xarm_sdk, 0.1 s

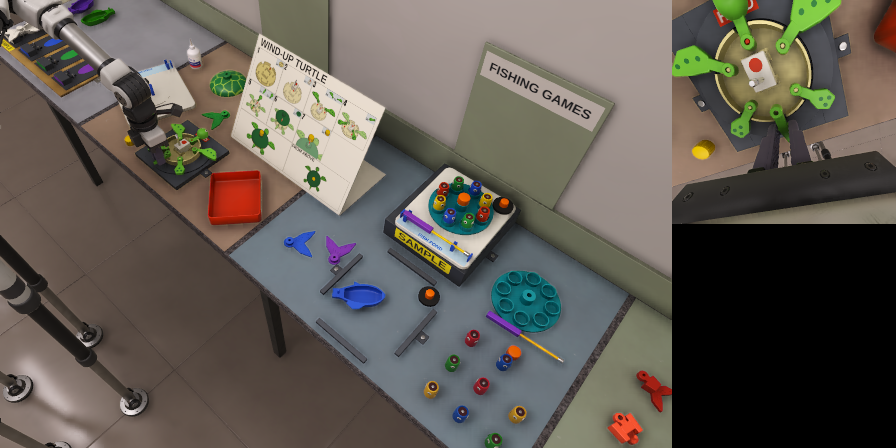R 563 -34 43, 0 0 -100, -5 -100 0, 14. Base. Camera 263 -1035 1036, 41 42 -81, 73 -68 1
arm.set_servo_cartesian([563.0, -33.7, 42.9, 180.0, -0.2, -2.8])
arm.set_gripper_position(112)
base.move(0.0, 0.0, 0.0)

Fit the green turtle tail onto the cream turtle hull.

arm.set_servo_cartesian([563.0, -33.7, 33.9, 180.0, -0.2, -2.8])
arm.set_gripper_position(66)
base.move(-0.2, 0.0, 0.0)
